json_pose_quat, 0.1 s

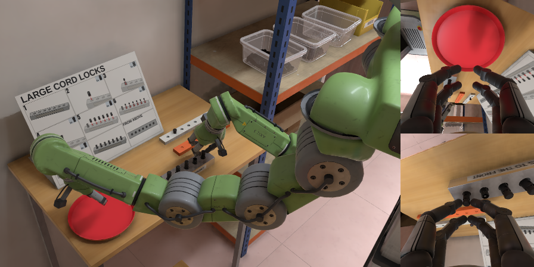R 517 -55 66, 40 -19 -90, 42 91 0, 13, tips 18 -16 146, 18 14 146, -18 8 146, -18 -8 145. L 607 303 104, 3 -45 -89, 100 7 0, 21, tips 18 19 146, 18 -19 146, -18 -18 146, -18 19 147. Base. Camera -24 780 943, 42 -64 -64, -81 -58 4
{"right": {"position": [0.517, -0.055, 0.066], "rotation": [0.219, 0.211, 0.951, -0.051], "gripper": 0.013, "thumb": [0.018, -0.016, 0.146], "index": [0.018, 0.014, 0.146], "middle": [-0.018, 0.008, 0.146], "ring": [-0.018, -0.008, 0.145]}, "left": {"position": [0.607, 0.303, 0.104], "rotation": [0.171, 0.665, 0.710, -0.159], "gripper": 0.021, "thumb": [0.018, 0.019, 0.146], "index": [0.018, -0.019, 0.146], "middle": [-0.018, -0.018, 0.146], "ring": [-0.018, 0.019, 0.147]}, "base": [0.000, 0.000, 0.000]}

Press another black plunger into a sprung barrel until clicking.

{"right": {"gripper": 0.024, "thumb": [0.018, -0.021, 0.146], "index": [0.018, 0.020, 0.147], "middle": [-0.018, 0.019, 0.147], "ring": [-0.018, -0.018, 0.146]}, "left": {"gripper": 0.022, "middle": [-0.018, -0.018, 0.147]}}
